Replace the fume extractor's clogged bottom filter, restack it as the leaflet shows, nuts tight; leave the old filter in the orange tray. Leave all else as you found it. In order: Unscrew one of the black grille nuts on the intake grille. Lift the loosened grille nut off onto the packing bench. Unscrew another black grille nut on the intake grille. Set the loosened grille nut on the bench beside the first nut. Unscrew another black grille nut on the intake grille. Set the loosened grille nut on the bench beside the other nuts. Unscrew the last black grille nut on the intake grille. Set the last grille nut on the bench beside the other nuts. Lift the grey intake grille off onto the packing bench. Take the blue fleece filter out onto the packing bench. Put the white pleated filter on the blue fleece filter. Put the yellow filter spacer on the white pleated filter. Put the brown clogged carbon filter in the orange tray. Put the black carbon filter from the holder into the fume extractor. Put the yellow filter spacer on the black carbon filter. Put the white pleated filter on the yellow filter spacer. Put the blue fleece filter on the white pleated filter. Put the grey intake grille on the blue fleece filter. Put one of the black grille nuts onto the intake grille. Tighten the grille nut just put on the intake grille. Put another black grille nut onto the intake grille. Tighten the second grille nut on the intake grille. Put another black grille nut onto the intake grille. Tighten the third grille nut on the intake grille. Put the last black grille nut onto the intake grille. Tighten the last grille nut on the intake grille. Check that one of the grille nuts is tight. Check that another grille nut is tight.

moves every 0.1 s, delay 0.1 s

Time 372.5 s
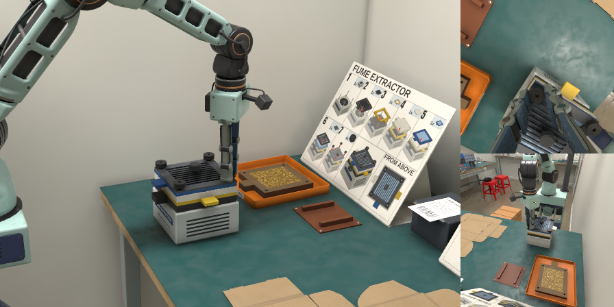C523 R500664619500600500461500408025e436555573

R500499499500556500493
R500499499499555500504
R500499499499556500500
R500499499499555500500
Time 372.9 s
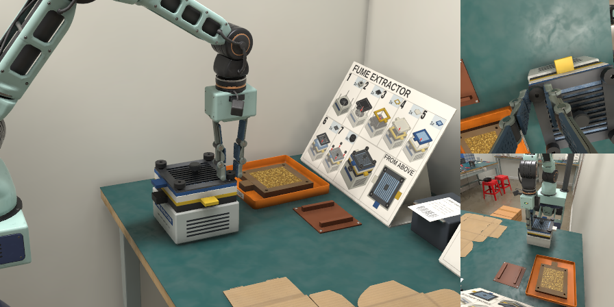C523 R500664619500600501405500467025e433553578

R499499499499556500500
R499499499500555500500
R499499499500555500500
R499499499499556500500
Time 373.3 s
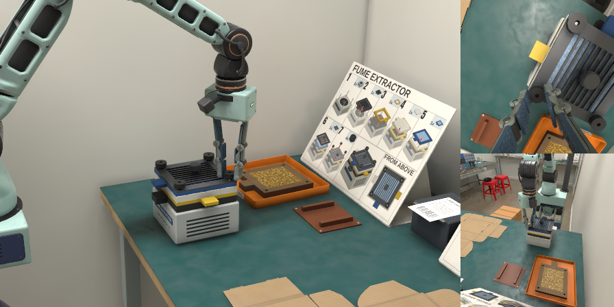C523 R500664619500600501413500548025e431552583

R499499499499555501500
R498499499500555501500
R498498500500556500500
R498498500500555500500
